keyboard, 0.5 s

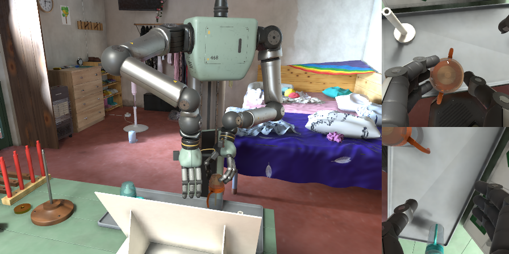R 1 489 852, 0 100 0, 12 0 -99, 85, tips 0 -52 145, 23 50 146, 0 50 147, -23 50 147. L 109 505 944, -25 83 -50, -90 -1 43, 48, tips 0 35 145, 23 -18 147, 0 -30 146, -23 -26 146. Base. Camera 645, 0 31 95, 100 -1 0

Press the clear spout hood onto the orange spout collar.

L> f3 x1 thumb 0 8 1 index 0 -4 1 middle 0 -4 1 ring 0 -4 1
